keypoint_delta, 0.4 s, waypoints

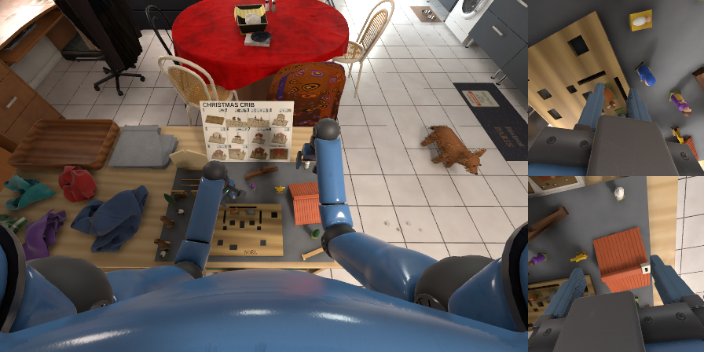R 186 700 456, 0 99 10, 100 0 0, 94. L -157 805 353, 0 100 0, 57 0 82, 34. Base. Head 0 60. Camera 910, 0 87 50, 100 0 0

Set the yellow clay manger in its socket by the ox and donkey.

R500500500 L468505535519501475480501524 B500500500
